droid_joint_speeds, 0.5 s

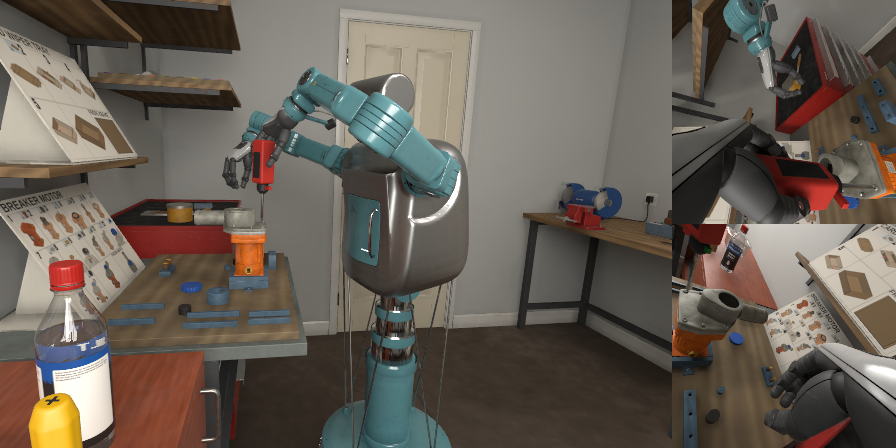R joints 130 69 -100 124 91 -68 33, 449 -245 267, 0 0 -100, 91 42 0, 13, tips 15 33 124, 24 61 125, 6 61 125. L joints 118 33 -72 116 86 -73 11, 442 29 352, 41 7 -91, -31 95 -7, 36, tips 16 -20 124, 22 -71 125, 5 -71 125. Torso joints 295. Base. Camera 704 1027 392, -42 -89 -19, -91 42 3

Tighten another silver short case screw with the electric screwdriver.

[0.00, 0.00, 0.00, 0.00, 0.00, 0.00, 0.00, 0.86, 0.000, 0.000, 0.000, 0.000, 0.000, 0.000, 0.000, 0.000, 0.000, -0.01, 0.01, 0.00, 0.00, 0.00, 0.00, 0.00, 0.78, 0.000, 0.000, 0.000, 0.000, 0.000, 0.000, 0.000, 0.000, 0.000, 0.000, 0.000, 0.000, 0.000]
